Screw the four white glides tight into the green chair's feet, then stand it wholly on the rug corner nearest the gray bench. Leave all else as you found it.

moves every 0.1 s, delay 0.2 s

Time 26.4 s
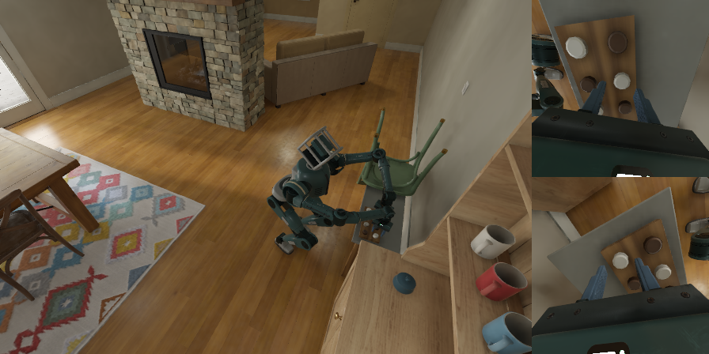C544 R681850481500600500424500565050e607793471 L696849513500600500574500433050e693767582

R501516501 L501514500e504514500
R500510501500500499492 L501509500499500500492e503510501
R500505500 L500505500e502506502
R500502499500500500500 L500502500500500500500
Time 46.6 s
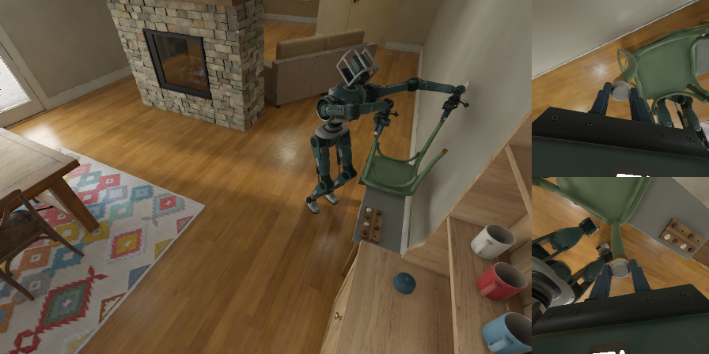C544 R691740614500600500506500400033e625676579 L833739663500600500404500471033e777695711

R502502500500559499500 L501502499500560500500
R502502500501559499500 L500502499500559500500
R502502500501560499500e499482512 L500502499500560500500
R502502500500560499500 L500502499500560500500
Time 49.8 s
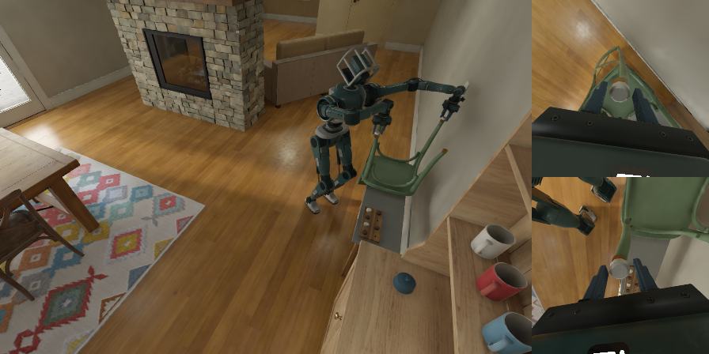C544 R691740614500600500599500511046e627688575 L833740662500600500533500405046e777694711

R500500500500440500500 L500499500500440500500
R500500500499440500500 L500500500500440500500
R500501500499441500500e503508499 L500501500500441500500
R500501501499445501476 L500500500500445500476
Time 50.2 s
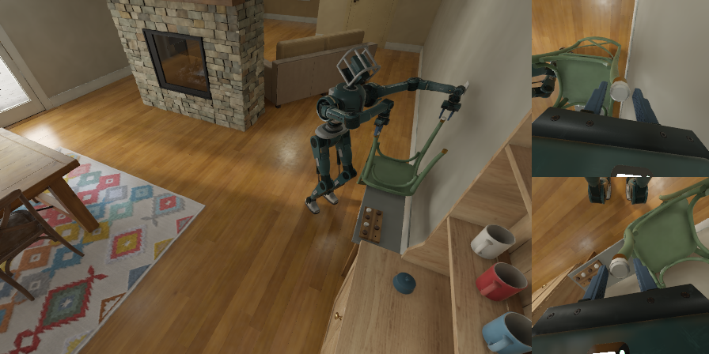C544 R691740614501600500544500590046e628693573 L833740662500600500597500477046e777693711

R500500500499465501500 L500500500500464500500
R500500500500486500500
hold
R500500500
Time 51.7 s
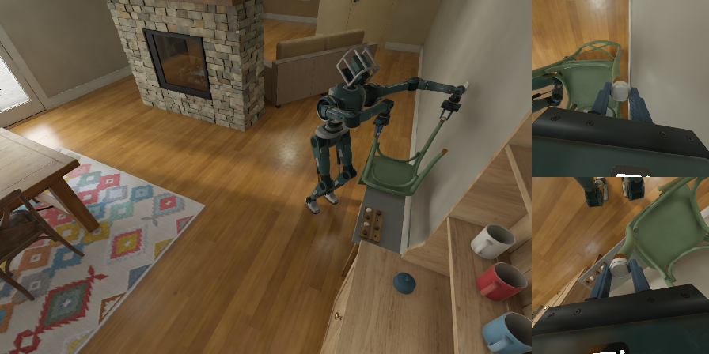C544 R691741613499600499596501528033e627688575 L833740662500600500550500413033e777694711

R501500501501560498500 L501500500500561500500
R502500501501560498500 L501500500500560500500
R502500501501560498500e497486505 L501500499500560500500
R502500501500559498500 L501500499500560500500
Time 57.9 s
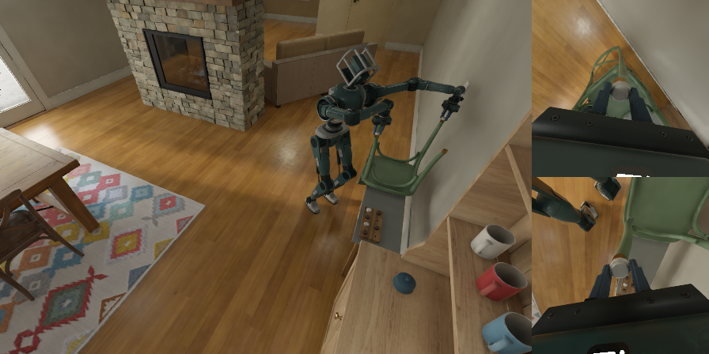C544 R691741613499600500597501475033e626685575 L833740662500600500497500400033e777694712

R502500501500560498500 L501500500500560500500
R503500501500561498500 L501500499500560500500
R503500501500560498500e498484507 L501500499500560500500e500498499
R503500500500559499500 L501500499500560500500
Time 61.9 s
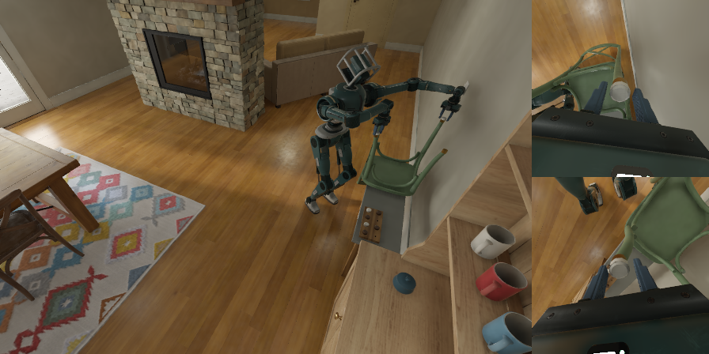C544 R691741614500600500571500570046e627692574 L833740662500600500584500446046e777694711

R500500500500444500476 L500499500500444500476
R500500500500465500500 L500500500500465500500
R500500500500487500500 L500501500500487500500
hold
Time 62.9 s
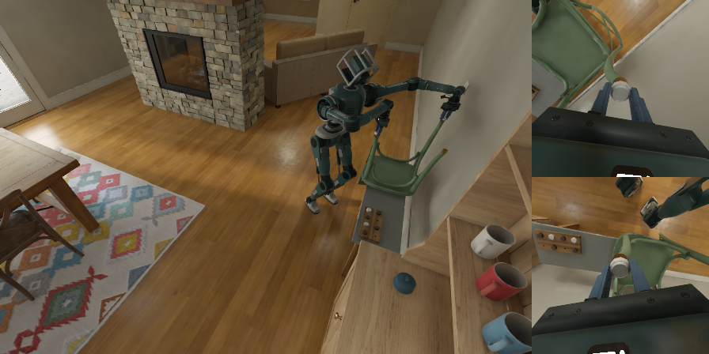C544 R691741614501600500503500600033e628697573 L833740662500600500598500519033e777693711

R500500500500560500500 L501500500500559500500
R500500500501560500500 L501500500500559500500
R500500501501560500500e498487503 L501500500500560500500
R500500501501560500500 L501500500500560500500
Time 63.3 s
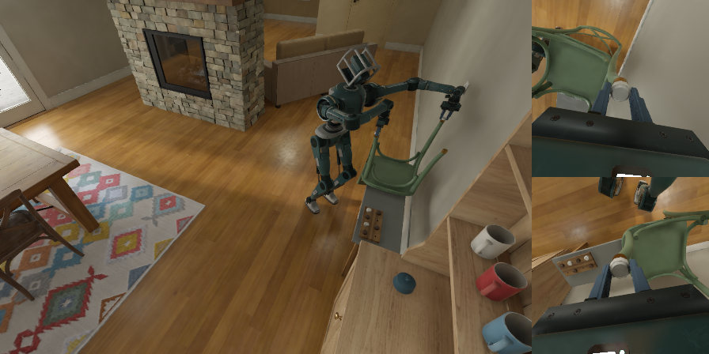C544 R691741613500600500566500575033e627692573 L833740662500600500588500453033e777694711

R500500501501561499500 L501500500500561500500
R501500502501559499500 L501500500500559500500e499499500
R501500502501560499500 L501500500500560500500
R502500502501559499500e497486504 L501500500500559500500
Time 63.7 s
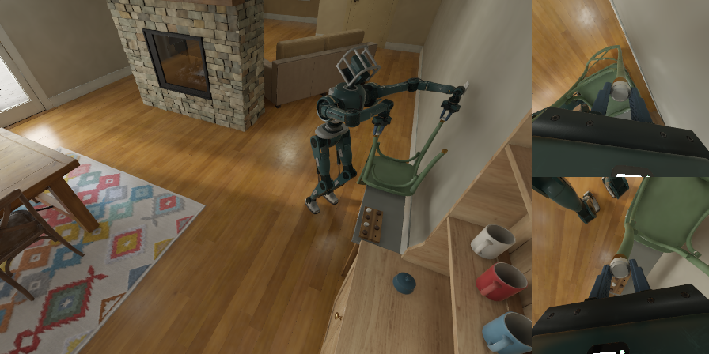C544 R691741613499600499600501496033e627687575 L833740662500600500518500402033e777694711

R502500501501560498500 L501500500500560500500
R503500501501559498500 L501500499500560500500
R503500501501559498500 L501500499500559500500
R503500501500560498500e497483507 L501500499500560500500e500498501
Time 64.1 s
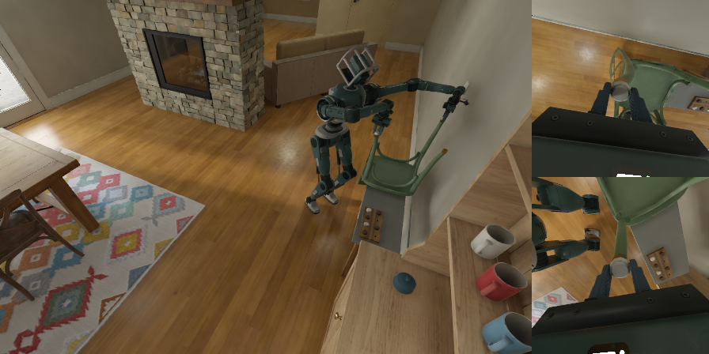C544 R690741613499600500560501420033e626681577 L833740662500600500435500424033e777695711

R503500501500560498500 L501500500500561500500
R504500500500560498500 L501500499500560500500
R504500500500559498500 L501500499500559500500
R504500499500560498500e498481511 L500500499500560500500
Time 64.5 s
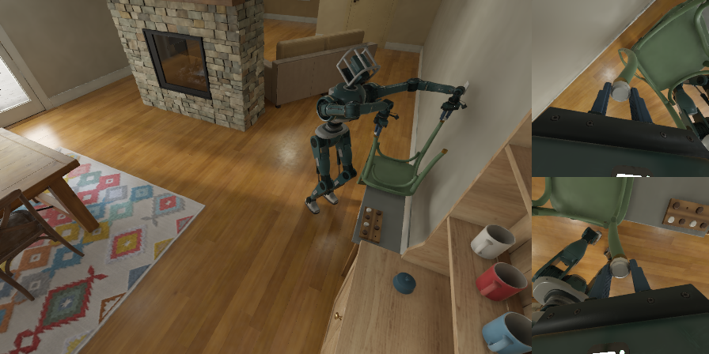C544 R690741614499600500465500406033e625675579 L833740662500600500401500513033e777695711

R503500499500560498500 L500500499500560500500
R503500499500560499500 L500500500500560500500e500499501
R503500499500560499500 L500500500500561500500
R503499499500560499500 L500500500500560500500
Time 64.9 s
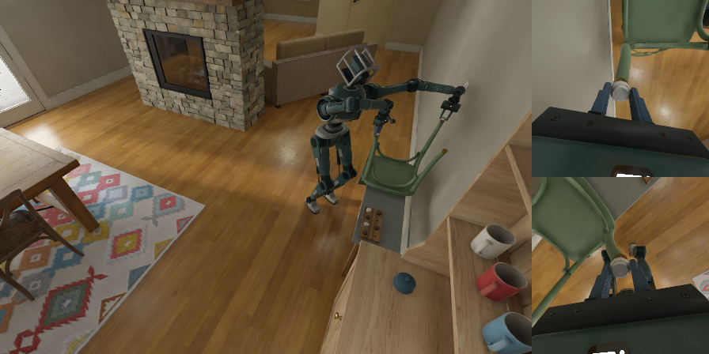C544 R690741614499600500409499457033e625667584 L833740662500600500438500579033e777696712

R502499498500560499500 L500500500500559500500
R502499498500556499513 L500500500500556500513
R501499498499536499500 L500500500500536500500
R501499499 L500500500501512500500
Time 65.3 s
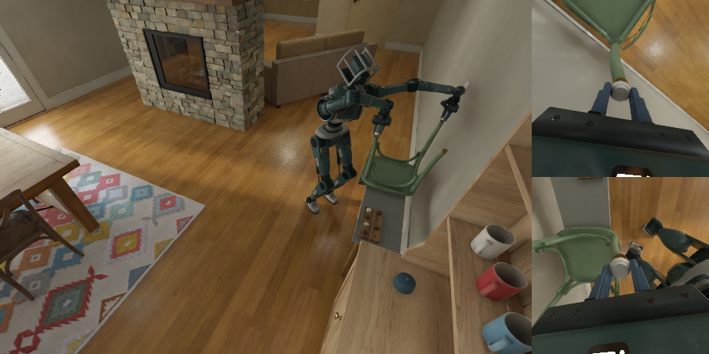C544 R691741614499600501410499543033e625660590 L833740662500600500522500598033e777696712

R500500500500502499500 L500500499501502500500
R500500500500496500500 L500501499500496500500
R500500500500475500500 L500501500500475500500e499496500
R501501500500453500500e500513488 L501500501500453500500
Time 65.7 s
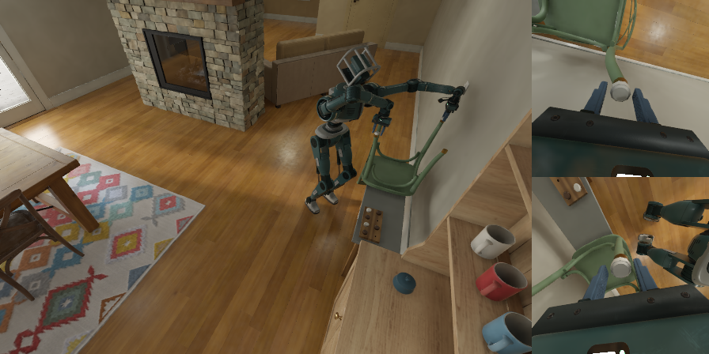C544 R691741613500600500421500561046e624659591 L833740662500600500541500591046e777696711

R500501499500442500500 L500499500500442500500
R500500500499440500500 L500500500500440500500
R500500500499440500500 L500500500500440500500
R500500500499440500500 L500500500500440500500
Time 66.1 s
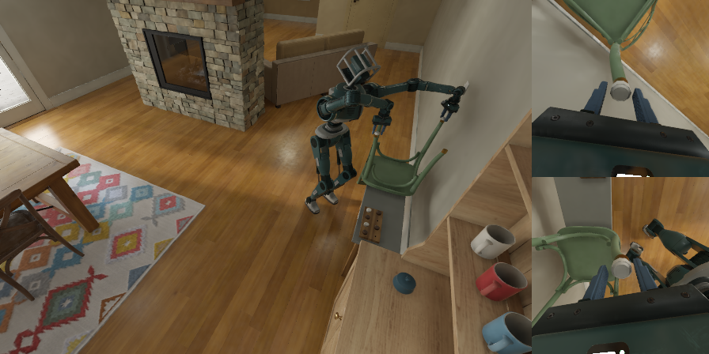C544 R691741613500600500400500497046e624666585 L833740662500600500475500597046e777695711

R500500500499441500500 L500500500500440500500
R499500500499440501500 L500500500500440500500
R500500500499441501500 L500500501500441499500e499497502
R500501500500440500500e501514493 L500500501500440499500
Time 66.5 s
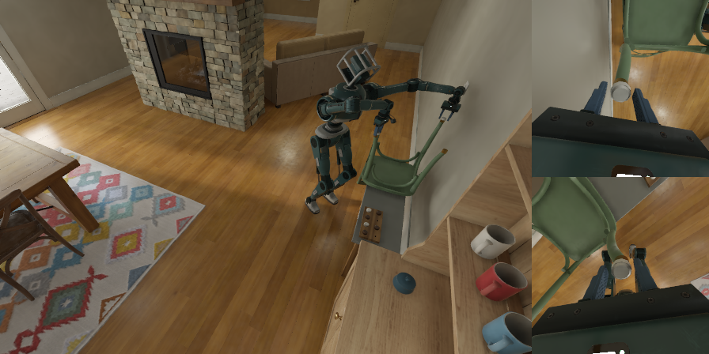C544 R691741614500600500439500421046e625674580 L833740662500600500409500542046e777696711

R500501500500441500500 L500500500500440500500
R500500500499440500500 L500500499500440500500
R500500500499440500500 L500500499500440500500
R500500500500440501500 L500500500500440500500
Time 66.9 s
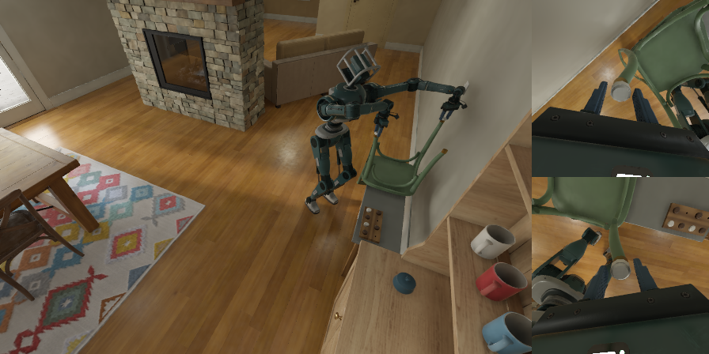C544 R691741614500600500523500403046e625680577 L833740662500600500410500455046e777695711

R500500500500440501500 L500500500500440500500
R500500500499440500500e502511497 L500500500500440499500
R500500500499441500500 L500500500500440499500e499496501
R500500500500441500500 L500500500500440500500
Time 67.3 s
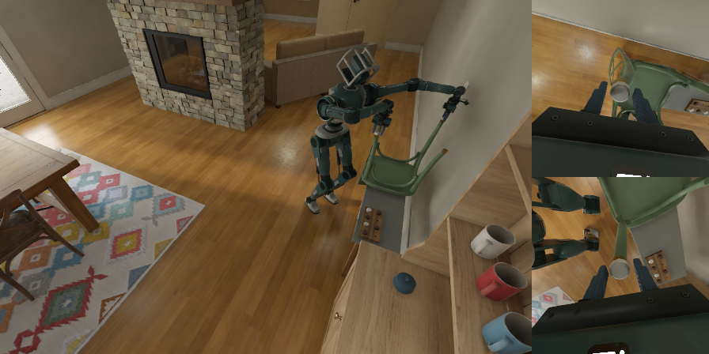C544 R691741614500600500591500457046e626686575 L833740662500600500479500402046e777695711

R500501500500440500500 L500500500500441500500
R500501500499439500500 L500500500500440500500
R500500500499440501500e502508498 L500500500500440500500
R500500500499441501500 L500500500500440500500
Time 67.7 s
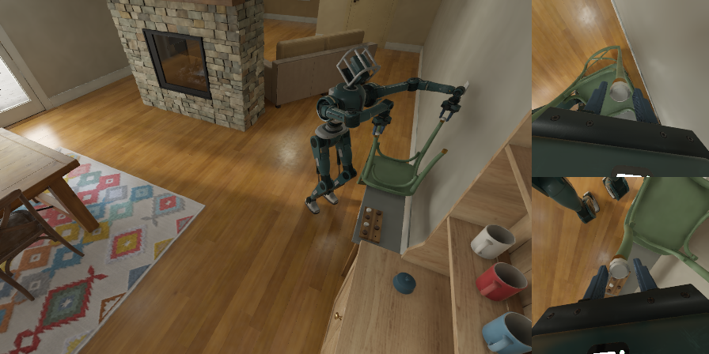C544 R691741613500600500590500543046e627692574 L833740662500600500562500422046e777694711

R500500500499441500500 L500500500500441500500
R500500500500445500475 L500500500500445500475
R500500500500465500500 L500500500500464500500
R500500500500487500500
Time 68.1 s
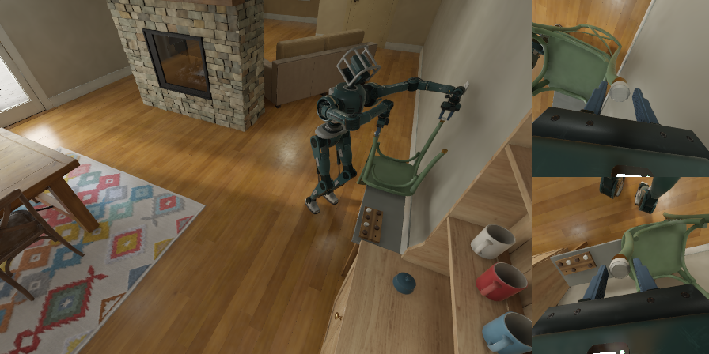C544 R691741614500600500524500597045e628696573 L833740662500600500600500498045e777694711

hold
hold
hold
R500500500500525500500 L500500500500525500500e499496500
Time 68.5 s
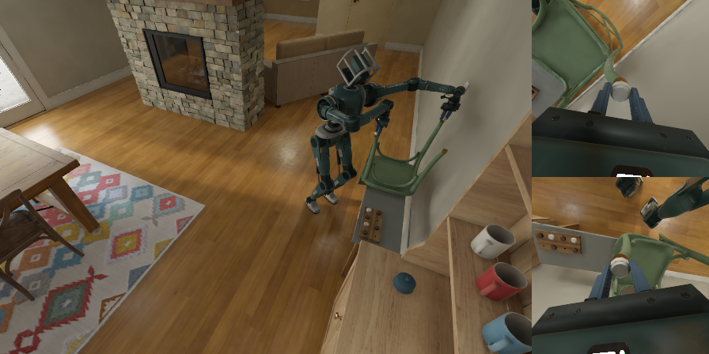C544 R691741614500600500503500600033e628697573 L833740662500600500598500519033e777694711

R500500500500549500500 L500500500500549500500
R500500500500559500500e498487502 L500500500500559500500
R500500500501559500500 L501500500500559500500
R500500501501559500500 L501500500500559500500
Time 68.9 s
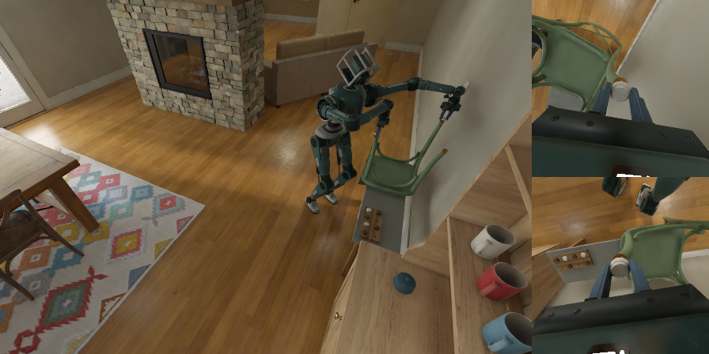C544 R691741613500600500557500582033e628693573 L833740662500600500593500463033e777693711

R500500501501558500500 L501500500500559500500
R501500501501559499500e497487503 L501500500500559500500
R501500501501559499500 L501500500500559500500
R501500501501559499500 L501500500500560500500
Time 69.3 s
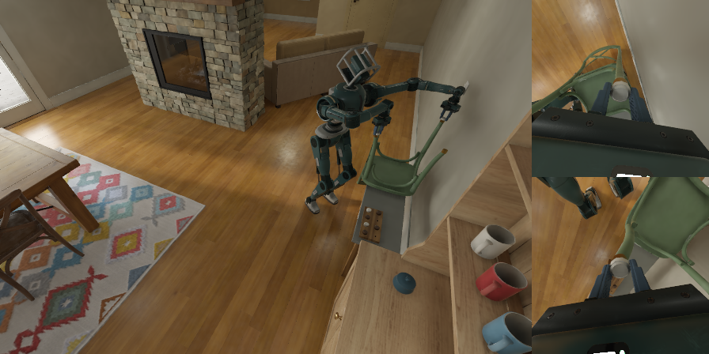C544 R691741613500600499600500509033e627689574 L833740662500600500531500405033e777694712

R502500501501559499500 L501500500500559500500
R502500501501560498500e497486504 L501500500500559500500e500498499
R503500501501559498500 L501500500500559500500
R503500501501560498500 L501500500500560500500
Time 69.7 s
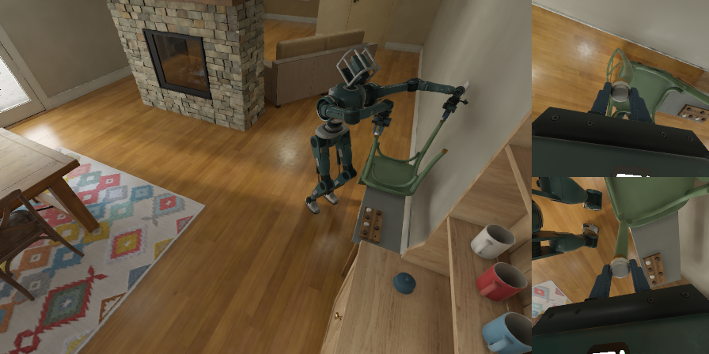C544 R690741613499600500562501421033e626683576 L833741662500600500437500422033e777695712

R503500501500559498500e498485506 L501500500500559500500
R503500500500559498500 L501500500500559500500
R503500500500560498500 L501500499500560500500
R504500500500559498500e498483509 L500500500501559500500
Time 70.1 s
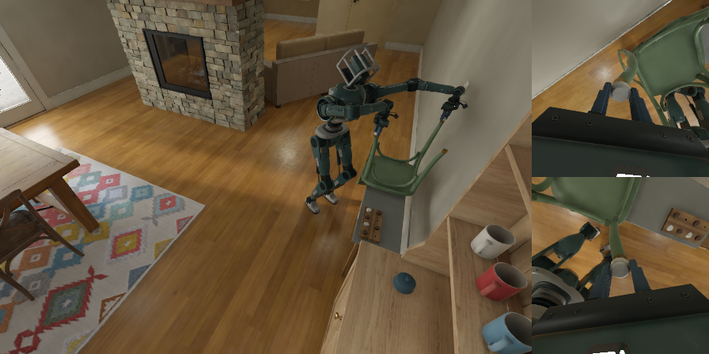C544 R690741614499600500489500401033e625677578 L833741662500600500401500488033e777695712

R504500499500559498500e498482510 L500500500501559500500e500498499
R503500499500559498500e499482510 L500500500500560500500
R503500499500560498500 L500500500500560500500
R503500499500560498500 L500500500501560500500
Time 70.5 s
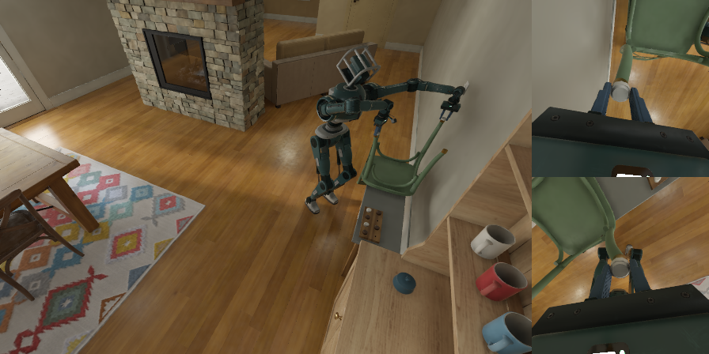C544 R690742614499600500417499444033e625670582 L833741662500600500427500569033e777695712

R503500499500560499500 L500500500500560500500
R502500500500561499500 L500500500500561500500
R502500500500558499500e500480518 L501500500500558500500
R502499500501542499500 L500500500500543500500
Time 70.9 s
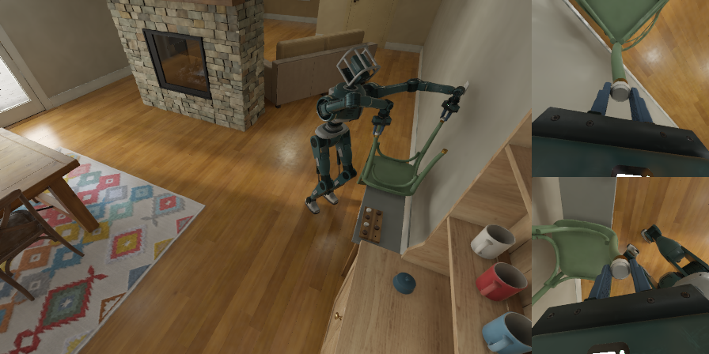C544 R691742613499600500404499527034e625663587 L833741662500600500505500600034e777696712

R502499500501525499500 L500500500500525500500
R502499500500511499500 L500500500500511500500
hold
hold
